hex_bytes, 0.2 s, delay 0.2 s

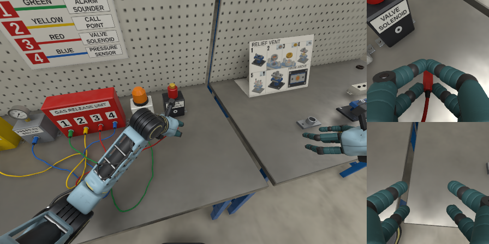R 416 394 286, -23 74 63, 94 0 34, 50, tips 19 -33 131, 19 33 131, -19 34 131, -19 -34 131. L -34 473 405, 28 74 61, 89 4 -46, 0, tips 19 3 130, 19 -7 131, -19 -12 131, -19 12 131. Base. Head 0 48. Camera 1459, 0 74 67, 100 0 0

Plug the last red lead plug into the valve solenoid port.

8008008008008008008C58008008008008008008008008008008008008238078C49358ED70CFF6800800800800800800800800800800800800800800800800800
